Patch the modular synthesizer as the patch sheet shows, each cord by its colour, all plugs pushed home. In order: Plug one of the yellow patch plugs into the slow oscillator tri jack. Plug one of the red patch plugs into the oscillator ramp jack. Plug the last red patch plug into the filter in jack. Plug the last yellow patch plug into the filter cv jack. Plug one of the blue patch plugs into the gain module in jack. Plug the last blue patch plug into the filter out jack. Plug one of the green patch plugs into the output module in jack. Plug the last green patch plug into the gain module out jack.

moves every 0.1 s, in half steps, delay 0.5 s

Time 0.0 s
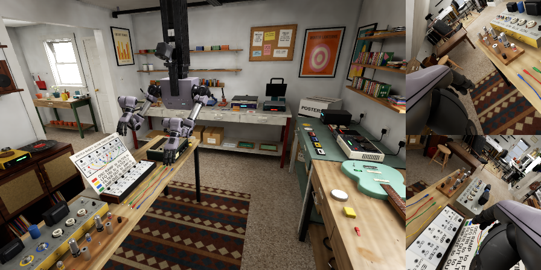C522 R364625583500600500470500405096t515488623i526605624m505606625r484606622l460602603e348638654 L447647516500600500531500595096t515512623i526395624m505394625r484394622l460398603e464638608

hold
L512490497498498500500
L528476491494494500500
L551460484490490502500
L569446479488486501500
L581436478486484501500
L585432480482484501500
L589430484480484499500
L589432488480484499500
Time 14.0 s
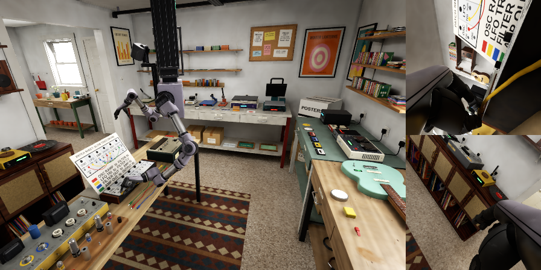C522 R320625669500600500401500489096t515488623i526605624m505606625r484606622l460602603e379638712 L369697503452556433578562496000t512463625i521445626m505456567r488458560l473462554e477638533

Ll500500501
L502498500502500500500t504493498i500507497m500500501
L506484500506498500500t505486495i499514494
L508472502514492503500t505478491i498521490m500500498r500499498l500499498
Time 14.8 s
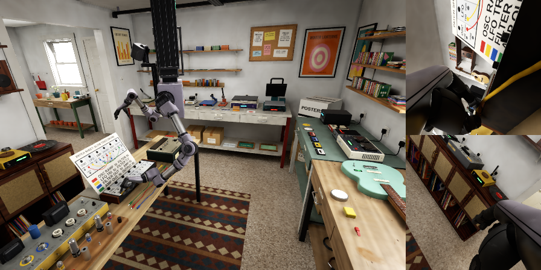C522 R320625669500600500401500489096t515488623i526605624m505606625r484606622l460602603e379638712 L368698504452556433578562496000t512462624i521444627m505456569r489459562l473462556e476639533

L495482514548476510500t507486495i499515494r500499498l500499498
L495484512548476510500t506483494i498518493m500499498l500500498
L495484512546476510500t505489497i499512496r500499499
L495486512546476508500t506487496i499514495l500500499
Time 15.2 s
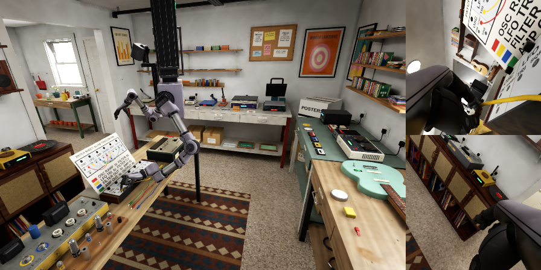C522 R320625669500600500401500489096t515488623i526605624m505606625r484606622l460602603e379638712 L369692505456568442575564517000t510460623i521445626m505456567r488459559l473461554e480637535

L497490512548476508500t507484494i499516493
L497492512548476508500t506486495i499514494
L497494512548476508500t506488496i499511495
L497498512546476508500i499512495
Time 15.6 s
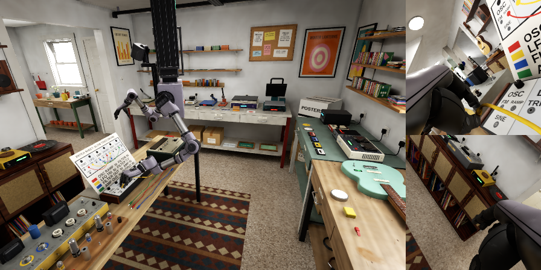C522 R320625669500600500401500489096t515488623i526605624m505606625r484606622l460602603e379638712 L368689509459583462565556552000t511461624i521445626m505456564r488458557l472460552e482639541

L497498512548476508500
L497500512548476508500i499512496
L497502512546476508500i499513495
L495506512546478508500i499512496
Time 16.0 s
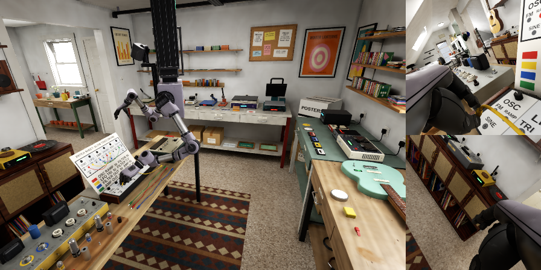C522 R320625669500600500401500489096t515488623i526605624m505606625r484606622l460602603e379638712 L368687512458590487550535579000t511461624i521445626m505455563r488457556l472460551e481641545

L489510514538482506500t505486495i499514494
L483514515526486503500t506484494i499517493
L475520517514492503500t505487495i499514494
L473520513506498500500t505489497i499511496
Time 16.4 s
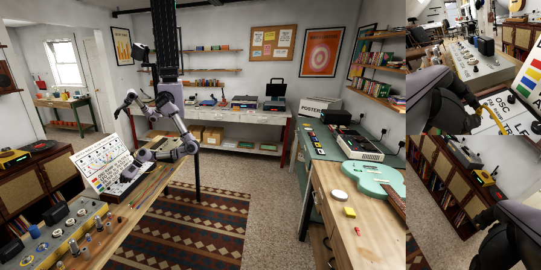C522 R320625669500600500401500489096t515488623i526605624m505606625r484606622l460602603e379638712 L367686516452587511532506594000t511461624i521444626m505455563r488457556l472460551e479641542

L482510507
L494502502
Lt506488496
hold
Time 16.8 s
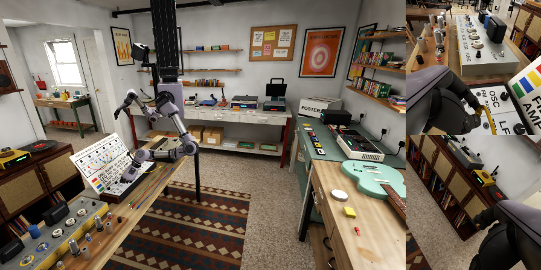C522 R320625669500600500401500489096t515488623i526605624m505606625r484606622l460602603e379638712 L364688520445579527519480596000t511461624i521445626m505455563r488457556l472460551e477642540

hold
hold
hold
L502508502
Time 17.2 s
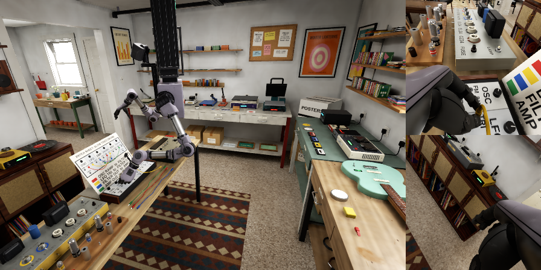C522 R320625669500600500401500489096t515488623i526605624m505606625r484606622l460602603e379638712 L360691522444578529518477596000t511461624i521444626m505455563r488457556l472460551e473646545

L502514504502500500500
L502514502
L500510500
L500508500
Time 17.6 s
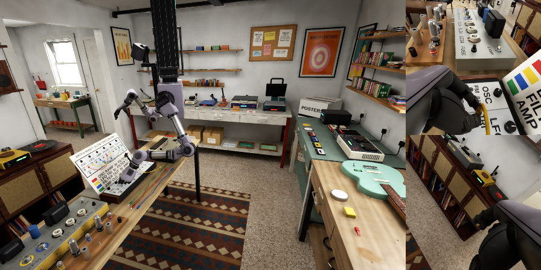C522 R320625669500600500401500489096t515488623i526605624m505606625r484606622l460602603e379638712 L360691522444578529518477596000t512461624i521444626m505455563r488457556l472460551e473646545

L500508500
hold
hold
hold
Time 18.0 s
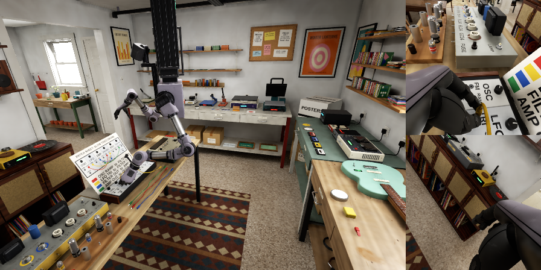C522 R320625669500600500401500489096t515488623i526605624m505606625r484606622l460602603e379638712 L361693522444578530518476596000t512461624i521444626m505455563r488457556l472460551e473646546

L500504500
L502508500
L502512502t504486495i499515494
L502514502t504484494i499517493
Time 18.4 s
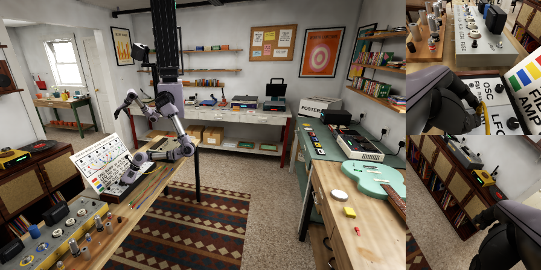C522 R320625669500600500401500489096t515488623i526605624m505606625r484606622l460602603e379638712 L360694522444578530518477596000t512461624i521444626m505455563r488457556l472460551e473646546

L502516502t504482493i498519492
L502516500t505479492i498520491
L504516502t505477491i498522490
L504516502t506477490i498523489
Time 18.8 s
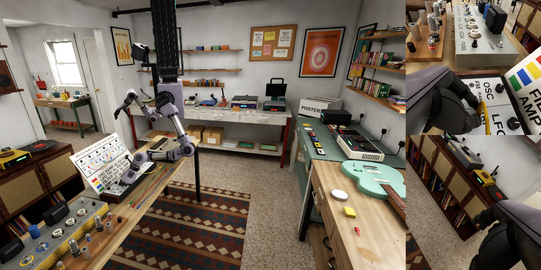C522 R320625669500600500401500489096t515488623i526605624m505606625r484606622l460602603e379638712 L361695522444578530518477596000t513461624i521444626m505455563r488457556l472460551e473646546

hold
hold
hold
L502506500t505483494i498517493
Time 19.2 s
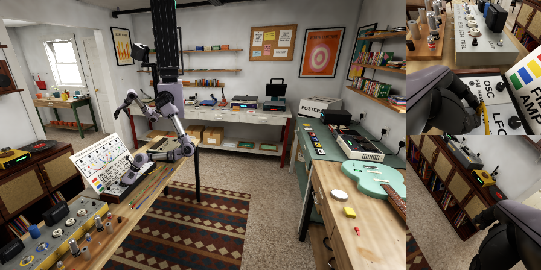C522 R320625669500600500401500489096t515488623i526605624m505606625r484606622l460602603e379638712 L360696522444577530518477595000t512461624i521445626m505455563r488457556l472460551e473646547

L502500500t502494498i500506498
L500500500500500498500t500501500i500499500
L500496500
L500484496t500501500
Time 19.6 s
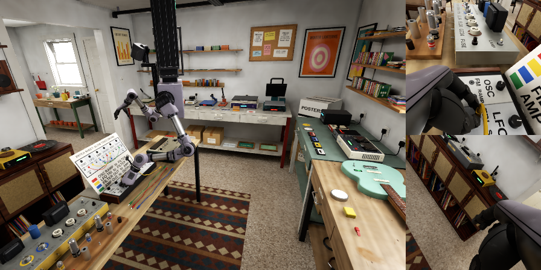C522 R320625669500600500401500489096t515488623i526605624m505606625r484606622l460602603e379638712 L360697522444577530518477595000t511460624i521446626m505455563r488457556l472460551e473647548

L500474494i500500499
L498474494t501502500i500498500
L498482498t501503500i500496500
L498490500t501503499i500497500
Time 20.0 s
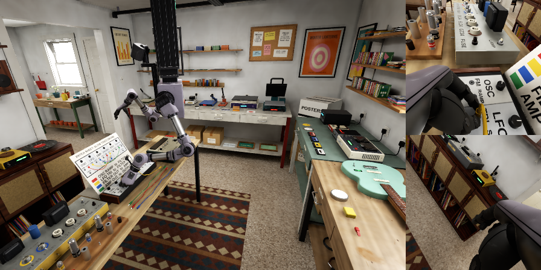C522 R320625669500600500401500489096t515488623i526605624m505606625r484606622l460602603e379638712 L360697522445578530518476595000t510462624i521444626m505455563r488457556l472460551e472647547

Lt500502500
Lt502500500m500501505r500502504l500502504
Lt503500501m500500506r500503506l500501504
Lt504499501i500503500m500501510r500503509l501502508
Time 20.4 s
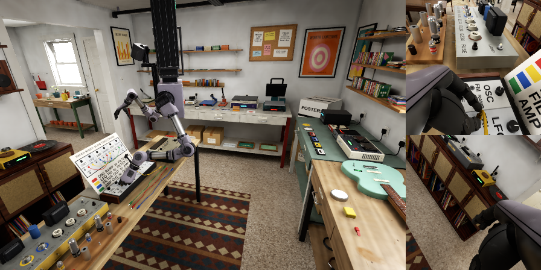C522 R320625669500600500401500489096t515488623i526605624m505606625r484606622l460602603e379638712 L360692521445578530518476595001t510464624i521442626m505455563r488457556l472460551e473645544

Lt503496501i500506500
Lt502495500
Lt501500500i500507500
Lt501495499i500504499
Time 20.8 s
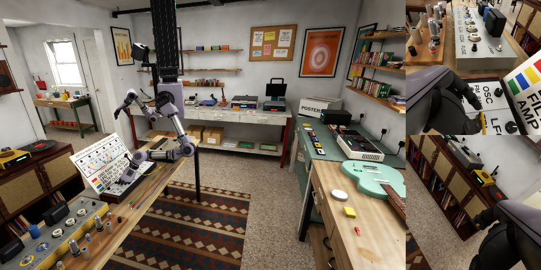C522 R320625669500600500401500489096t515488623i526605624m505606625r484606622l460602603e379638712 L360691521445578530518476595003t512466624i522440626m505456566r488458558l473461553e473645543

Lt501491497i499508497m500500499r500500499l500500499
Lt501489497m500500497r500500497l500500497
Li499507497
Li499508497m500500497r500500497
